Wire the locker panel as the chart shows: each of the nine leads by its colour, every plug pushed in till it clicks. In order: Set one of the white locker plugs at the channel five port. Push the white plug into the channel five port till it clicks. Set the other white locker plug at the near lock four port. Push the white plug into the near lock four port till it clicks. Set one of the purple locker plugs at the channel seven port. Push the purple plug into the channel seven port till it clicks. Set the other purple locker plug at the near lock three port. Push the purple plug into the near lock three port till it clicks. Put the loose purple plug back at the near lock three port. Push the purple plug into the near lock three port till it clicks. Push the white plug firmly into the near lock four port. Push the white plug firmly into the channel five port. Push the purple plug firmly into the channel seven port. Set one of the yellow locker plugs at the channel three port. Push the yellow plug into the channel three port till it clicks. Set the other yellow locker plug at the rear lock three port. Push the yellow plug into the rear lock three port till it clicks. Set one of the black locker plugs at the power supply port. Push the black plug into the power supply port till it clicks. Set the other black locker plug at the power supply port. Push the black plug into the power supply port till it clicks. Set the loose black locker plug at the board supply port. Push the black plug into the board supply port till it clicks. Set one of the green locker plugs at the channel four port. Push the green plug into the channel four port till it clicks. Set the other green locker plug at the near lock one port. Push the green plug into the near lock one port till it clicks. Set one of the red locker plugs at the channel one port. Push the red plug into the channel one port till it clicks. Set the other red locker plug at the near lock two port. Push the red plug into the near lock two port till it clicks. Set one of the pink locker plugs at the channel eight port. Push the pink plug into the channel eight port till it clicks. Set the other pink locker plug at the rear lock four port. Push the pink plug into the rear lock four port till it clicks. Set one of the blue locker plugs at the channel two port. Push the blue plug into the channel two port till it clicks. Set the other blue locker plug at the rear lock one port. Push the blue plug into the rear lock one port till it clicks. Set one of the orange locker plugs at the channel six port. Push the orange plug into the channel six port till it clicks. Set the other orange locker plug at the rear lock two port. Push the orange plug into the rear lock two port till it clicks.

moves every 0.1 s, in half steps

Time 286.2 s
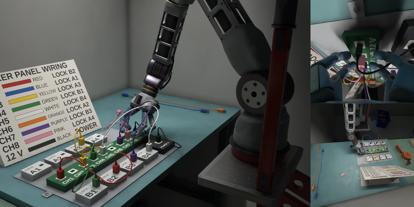C519 R481629540461585465575508435046t518470630i518531629m482524643r482477647e534490534

R495470505484498486500r500499500
R496482503489498491500m500499502
R500496502495500497500m500500502
R500500500m500500502
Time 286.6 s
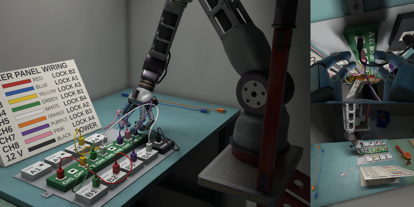C519 R481626541466585460576500435046t518470630i518531629m482524645r482476647e534489534

R500500500
Rm500493501r500509500
Rm500494501r500508500
Rm500493501r500508500
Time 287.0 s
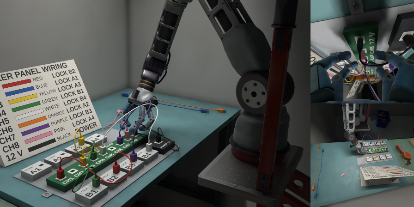C519 R481626541466585460576500435046t518470630i518531629m482521647r482481647e534489534

Rm500492500r500509499
Rm500491499r500509499
Rm500490498r500509498
Rm500492498r500506499
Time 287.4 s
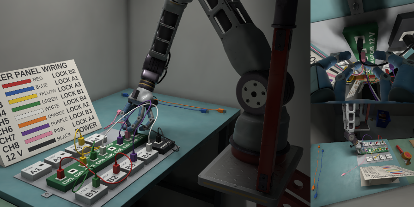C519 R481626541466585460576500435046t518470630i518531629m482511646r482491646e534489534

hold
Rm500492498r500505499
Rm500490498r500508498
Rm500490497r500510496
Rm500488496r500512495
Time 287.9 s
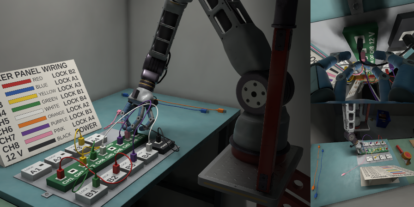C519 R481626541466585460576500435046t518469630i518531629m482510647r482491647e534489534

Rm500486494r500513494
Rr500513494
R500508498
R500516498
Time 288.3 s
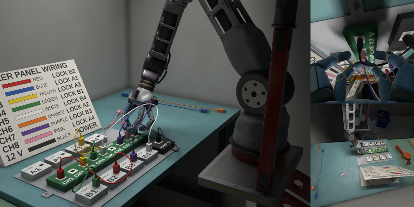C519 R481626540466585460576500435046t518470630i518531629m482510648r482492646e534490534

R500522498m500495497r500502499
R500524498m500492496r500503499
R499522496m500489495
Rm500486494r500503500
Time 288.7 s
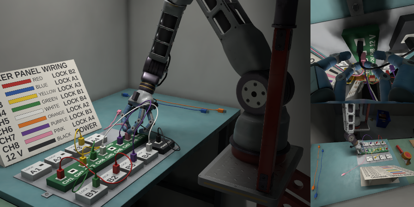C519 R481628541465585460576500435046t518470630i518531629m482512647r482493644e533491535

R502508498r500504501
R502500500r500506500
hold
R500502498
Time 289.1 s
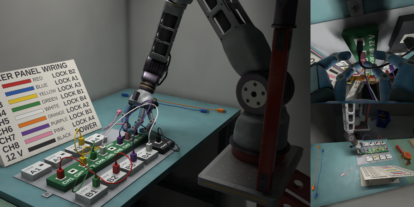C519 R481628541466585460576500435046t518469630i518531629m482511647r482492646e534490535

Rm500492497r500502499
Rm500488496r500504498
Rm500503498r500494499
Rm500506499r500494499
Rr500494499
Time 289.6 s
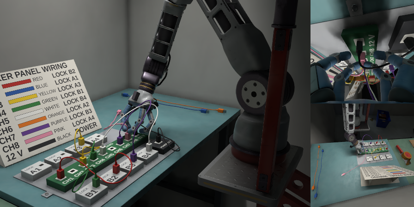C519 R481628540466585460576500435046t518470630i518531629m482513646r482488645e533490535

Rm500508500r500492500
Rm500506501r500492501
Rm500504501r500495502
hold
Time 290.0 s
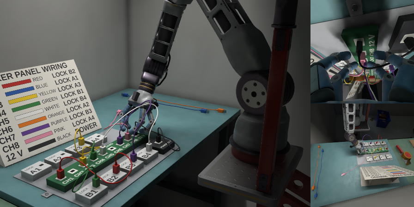C519 R481628540466585460576500435046t518469630i518531629m482520647r482480647e533491535

hold
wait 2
R502478514505504503500
R502452532509506507500
R502426554514510512500
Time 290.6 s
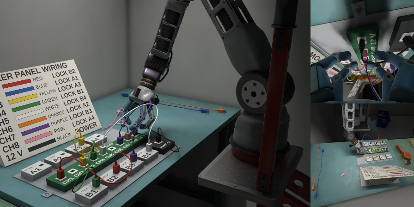C519 R481623544463585464575504433046t518470630i518531629m482520647r482480647e537487533

R498414571518512516500
R495414577533512518500
R491430580547512516500
R489446580556508510500
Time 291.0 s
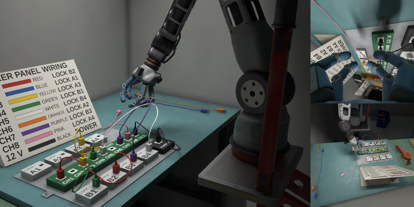C519 R480606561450586487567529431046t518470630i518531629m482520647r482480647e550478524

R487464581563504501500
R481480581569494490500
R479490578570486480500
R483498553552486481500
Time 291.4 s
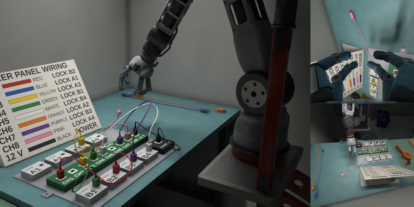C519 R476600579454585527571553455046t518470630i518531629m482520647r482480647e550476518

R488500528531492488500
R490502518519494493500
R492502513515496492500
R494504513515496490500
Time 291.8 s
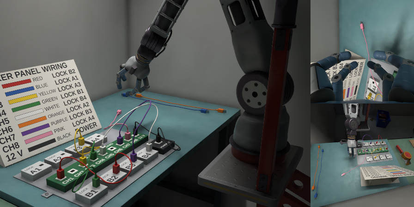C519 R474601585458582540577555468046t518470630i518531629m482520647r482480647e547477518

R494504515515496490500
R494502515515496490500
R494502513515496490500
R494502513515496490500
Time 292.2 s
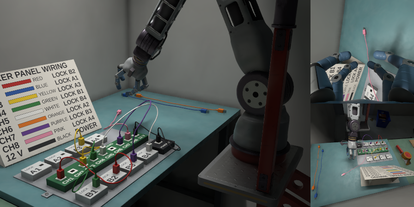C519 R473601588463580547582552477046t518470630i518531629m482520647r482480647e544479519

R490504518517494490500
R481512535531494477500
R469524555547496463500
R460538564551504457500
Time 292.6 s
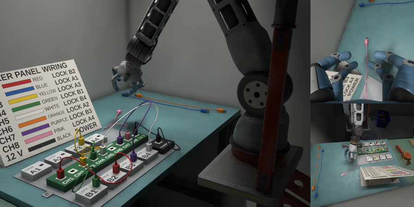C519 R470604596474573563591541491046t518470630i518531629m482520647r482480647e534484522

R458546562546514455500
R457564556540520452500
R459580550532524453500
R468582535521520465500
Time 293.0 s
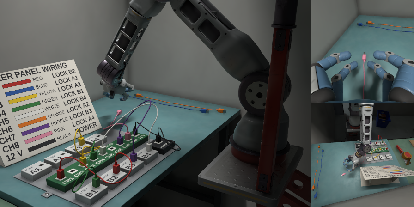C519 R462616609506556583599510487046t518470630i518531629m482520647r482480647e509506529

R484568516513512476500
R493538505
R496516501
R500502500500500500500
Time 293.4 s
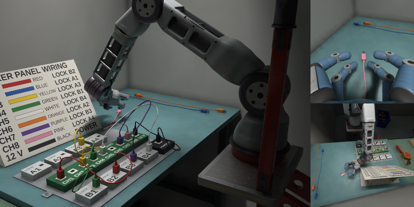C519 R460625611516550585598500482046t518470630i518531629m482520647r482480647e500518531

hold
hold
R506506511
R510516525500502500500
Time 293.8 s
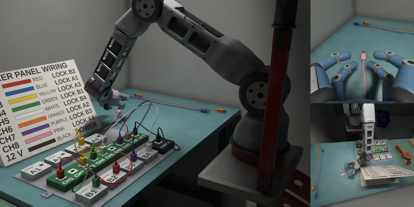C519 R460626612516550585598500482046t518470630i518531629m482520647r482480647e500519532

R511528539
R512534545500502500500
R511534537
R505526523
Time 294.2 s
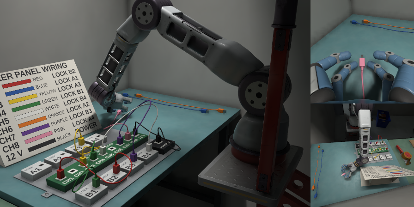C519 R463633620517550585598500480046t518470630i518531629m482520647r482480647e500525538

R501516510
hold
R500500500
hold
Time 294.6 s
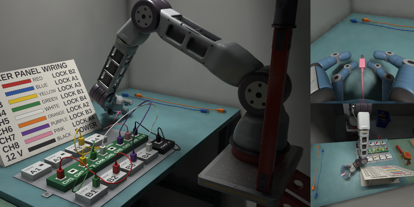C519 R463635622517550585598500480046t518470630i518531629m482520647r482480647e499527539

R500500500
hold
Rm500488497r500512497
Rm500486495r500514495
Rm500486495r500514495
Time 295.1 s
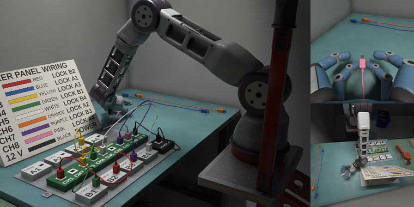C519 R463635622517550585598500480046t518470630i518531629m482514645r482486645e499527539

Rm500487494r500513494
Rm500487494r500513494
hold
hold
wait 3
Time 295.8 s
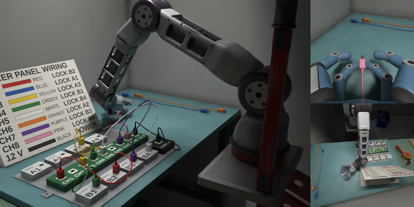C519 R463635622517550585598500480046t518469630i518531629m482514645r482487645e499527539

R501474494
R504448483500498498500
R505428467494480483500
R506426455487462465500
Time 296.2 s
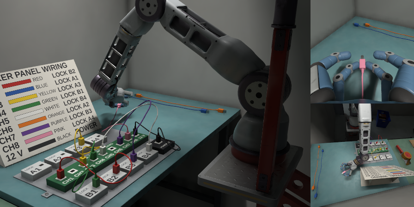C519 R464623617513551585599491491046t518470630i518531629m482514645r482487645e503518535

R507432449484454458500
R503452449482454456500
R501462449481452454500
R499468450481452454500
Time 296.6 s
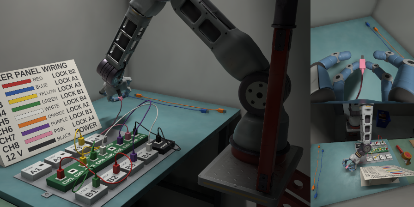C519 R464613605502560580587460528046t518470630i518531629m482514645r482487645e512502527

R497474450484452456500
R495478450484452456500
R497480448481452454500
R495482448481452454500
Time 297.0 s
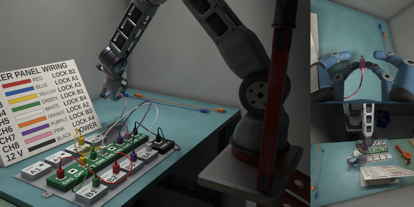C519 R463609595496569572559443557046t518470630i518531629m482514645r482487645e519493521

R493486447482450456500
R491490447482450456500
R491492447481452454500
R488494445481452454500
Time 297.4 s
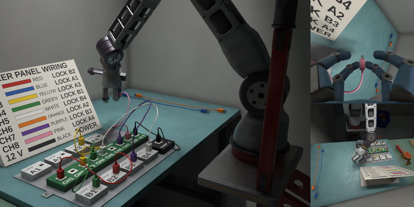C519 R461607583496579561514440579046t518470630i518531629m482514645r482487645e523489516

R488494443481450454500
R488498443481450454500
R486500441483452454500
R486502439483452454500
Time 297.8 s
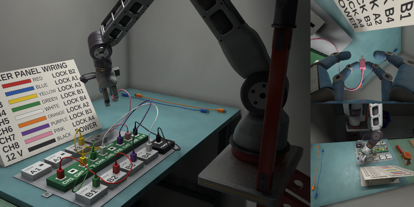C519 R458606569506587549460457581046t518470630i518531629m482514645r482487645e521489512

R485504435481450454500
R482508432482450456500
R478514426482452456500
R475526421482454456500
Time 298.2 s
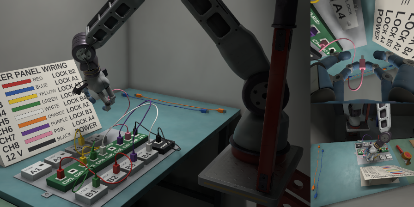C519 R455609553519589541423487563046t518470630i518531629m482514645r482487645e515492508

R469550420487466467500
R465572426494482483500
R475576451
R487562476
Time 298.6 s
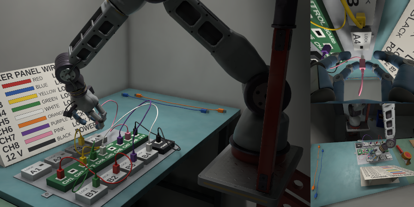C519 R449623540524588540415499553046t518470630i518531629m482514645r482487645e503502502

R497536492500500500500
R500512498
hold
R500500500
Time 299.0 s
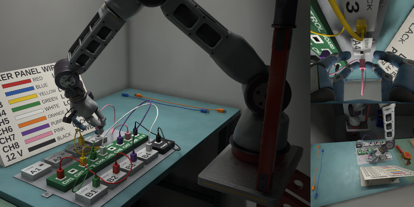C519 R449626539524588540415499553046t518470630i518531629m482514645r482487645e501505502

hold
hold
hold
hold
Rm500489497r500511496
